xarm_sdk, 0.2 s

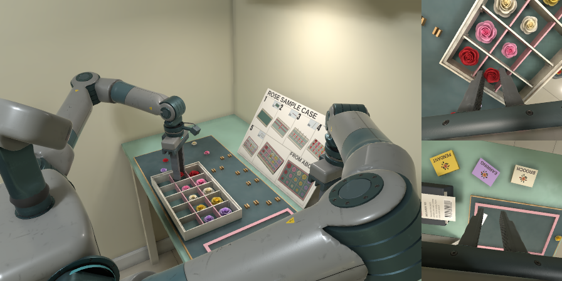R 627 -255 173, 0 0 -100, -99 13 0, 34. L 506 289 55, 0 0 -100, -80 -60 0, 32. Base. Camera 76 -582 727, 48 73 -49, 82 -57 -5
right.set_servo_cartesian([627.1, -255.3, 172.9, -179.7, 0.1, -97.6])
right.set_gripper_position(224)
left.set_servo_cartesian([506.5, 288.8, 55.0, 179.9, 0.1, -52.8])
left.set_gripper_position(209)
base.move(0.0, 0.0, 0.0)

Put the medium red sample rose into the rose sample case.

right.set_servo_cartesian([627.0, -255.4, 172.9, -179.7, 0.2, -97.6])
left.set_servo_cartesian([506.2, 288.9, 50.5, 179.9, 0.1, -52.8])
left.set_gripper_position(170)
